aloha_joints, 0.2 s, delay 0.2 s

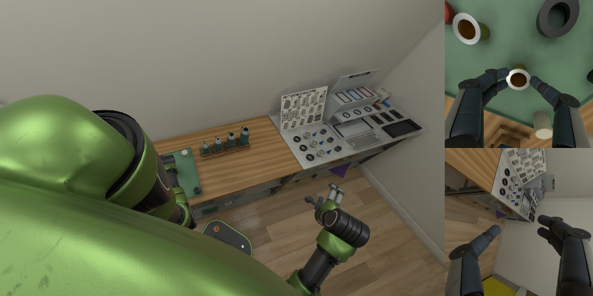R joints 5 -20 143 0 -100 1, 459 -254 383, 89 -9 -45, 45 -4 89, 62, tips 0 -40 146, 12 39 147, -12 39 147. L joints 56 -8 88 -14 -44 -157, 275 541 56, -1 -4 -100, 31 95 -4, 34, tips 0 26 146, 12 -24 147, -12 -25 147. Torso joints 816. Base. Head 31 58. Camera 91 36 1008, 46 27 -84, 51 -86 0
[0.978, -0.139, 1.528, -0.245, -0.769, -2.739, 0.27, 0.000, 0.026, 0.146, 0.012, -0.024, 0.147, -0.012, -0.025, 0.147, 0.083, -0.357, 2.500, -0.006, -1.738, 0.009, 0.49, 0.000, -0.040, 0.146, 0.012, 0.039, 0.147, -0.012, 0.039, 0.147, 0.816, 0.000, 0.000, 0.000, 0.533, 1.005]

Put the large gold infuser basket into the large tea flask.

[0.833, -0.188, 1.712, -0.254, -0.912, -2.718, 0.14, 0.000, 0.023, 0.145, 0.012, -0.022, 0.146, -0.012, -0.023, 0.146, 0.084, -0.357, 2.500, -0.006, -1.738, 0.009, 0.49, 0.000, -0.040, 0.146, 0.012, 0.039, 0.147, -0.012, 0.039, 0.147, 0.816, 0.000, 0.000, 0.000, 0.531, 1.005]
